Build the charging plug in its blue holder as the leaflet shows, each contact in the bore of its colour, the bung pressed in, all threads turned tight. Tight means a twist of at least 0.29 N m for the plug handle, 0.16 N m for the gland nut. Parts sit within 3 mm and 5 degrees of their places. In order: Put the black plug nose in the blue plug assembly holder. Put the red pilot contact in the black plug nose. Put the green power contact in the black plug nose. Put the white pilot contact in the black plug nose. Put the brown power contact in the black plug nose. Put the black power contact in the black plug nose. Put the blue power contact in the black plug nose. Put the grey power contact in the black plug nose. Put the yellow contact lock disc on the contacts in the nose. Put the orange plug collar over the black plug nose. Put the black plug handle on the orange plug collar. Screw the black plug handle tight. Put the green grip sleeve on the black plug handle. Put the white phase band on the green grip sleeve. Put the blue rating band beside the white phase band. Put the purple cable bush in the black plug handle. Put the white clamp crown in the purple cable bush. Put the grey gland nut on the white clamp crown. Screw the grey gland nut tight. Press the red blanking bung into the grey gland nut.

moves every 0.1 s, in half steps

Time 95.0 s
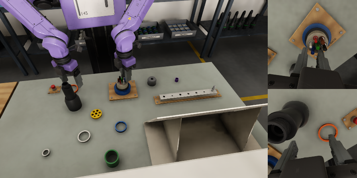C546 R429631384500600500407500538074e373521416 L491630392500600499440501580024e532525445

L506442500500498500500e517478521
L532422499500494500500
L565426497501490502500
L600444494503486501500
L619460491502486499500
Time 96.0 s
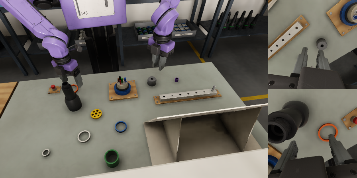C546 R429630384500600500407500538074e373521416 L530612389499600500425500567024e553522462

L629502492501480497500
L629506492502480499500
L629508492500480500500
L628512492499480498500
L628516492499482498500
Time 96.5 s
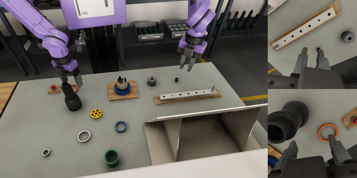C546 R429631384500600500407500538074e373521416 L560613387499600500416499554024e560528465

L625522491499482498500e521546492
L625530491499482498500
L621540493499482498500
L617552492499484498500
L591564491499488498500
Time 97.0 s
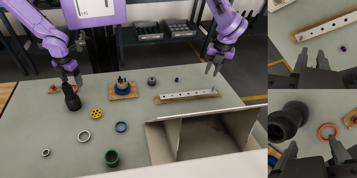C546 R429630384500600500407500538074e373521416 L588621385499600500409499541024e563540461

L558572495499490498500
L526556496
L507530497
hold
hold
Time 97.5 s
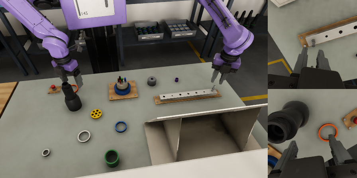C546 R429630384500600500407500538074e373521416 L596631385500600500407500537024e563549457

hold
L499514498
L499528498
L500534500
L500528500
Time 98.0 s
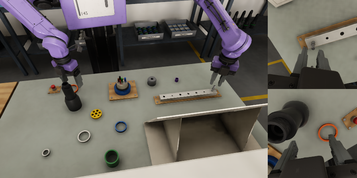C546 R429631384500600500407500538074e373521416 L596634384500600500407500537024e562551456

L500518500
hold
hold
hold
L498500501500500500476
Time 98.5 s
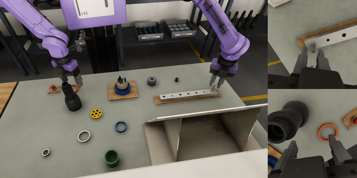C546 R429631384500600500407500538074e373521416 L596637384500600500407500537022e562552455

hold
hold
hold
L500480500
L500448500
L488416502
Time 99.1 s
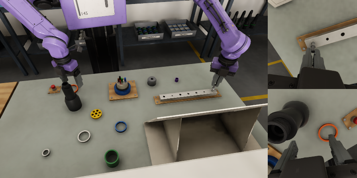C546 R429631384500600500407500538074e373521416 L596634384500600500407500537007e562550456

L464402505e506436534
L434408508
L410426511
L394444513
L383458514
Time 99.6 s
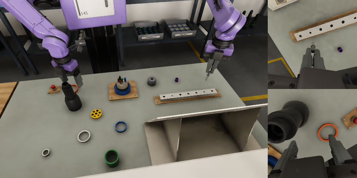C546 R429630384500600500407500538074e373521416 L584616386501600499407501537007e563534464

L381466513
L379474514e482456515
L377478515501502502500
L377484515
L377488515
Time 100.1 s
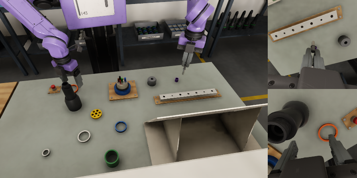C546 R429630384500600500407500538074e374521416 L554609389500600499407501538007e558523467

L375490513
L375494513e460470485
L375496513e459474483
L377502515e455478478
L377504515e450478474
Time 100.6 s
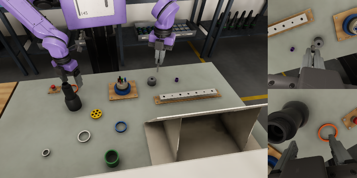C546 R429631384500600500407500538074e373521416 L525608392501600500408501538007e548515464

L377510515501502502500
L377514515
L379522514
L383532512
L402546512e444508459
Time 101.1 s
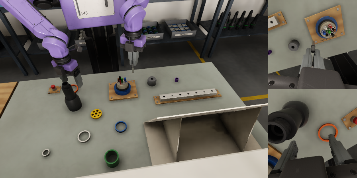C546 R429630384500600500407500538074e374521416 L497612396500600500408500539007e533512457

L432558507e459520460
L463552503e478520470
L487532501
hold
hold
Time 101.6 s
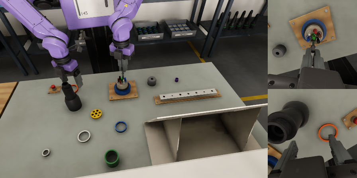C546 R429631384500600500407500538074e373521416 L488621397500600500408500539007e527515450

hold
hold
L500502500
L502506499
L502510499
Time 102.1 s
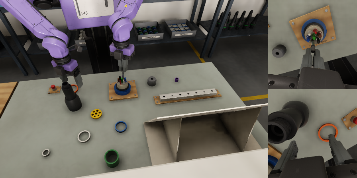C546 R429631384500600500407500538074e373521416 L488622397500600500408500539007e527515450

L500512500
L500512500
L500512500
L500512500
L500514500
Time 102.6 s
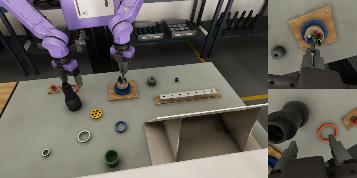C546 R429631384500600500407500538074e373521416 L488624397500600500408500539007e527516449

L500514500
L500514500
L498512501
L498512501
L501514502
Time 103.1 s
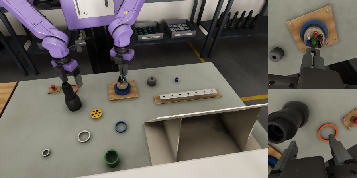C546 R429631384500600500407500538074e373521416 L488628397500600500408500539007e526517448

L501514502
L500514500
L500512500
L500510500
hold
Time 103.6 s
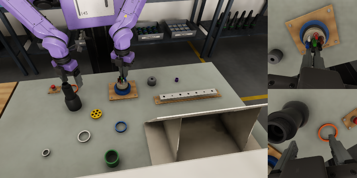C546 R429630384500600500407500538074e373521416 L488630397500600500408500539007e525519446

hold
L500502500500500500535
hold
hold
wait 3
L500498500
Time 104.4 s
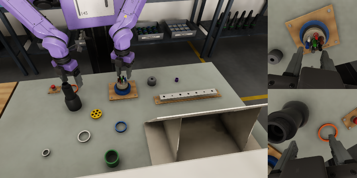C546 R429630384500600500407500538074e373521416 L488631397500600500408500539042e525519446

R522498491500496500500 L501478502
R555498481500490500500 L503450501
R588496477500482500500 L521440511
R608496480500476500500e574530474 L548454525e544474543
R614496474500472500500e576538473 L573482541e558482546
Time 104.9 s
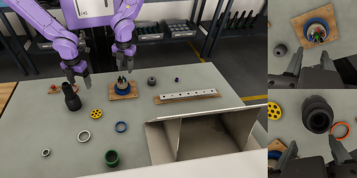C546 R442630381500600500404500529074e383524412 L492622398500600500408500539042e529514452

R612500464500472500500e576548473 L590506551e563488549
R588506439499472498500e565560473 L598520555500498500500e563494549
R559516413499470498500e550572473 L599528557e561500548
R523530397499472498500e532580473 L598530555e559504548
R494542395497474499500e521584475 L596532556e556506547
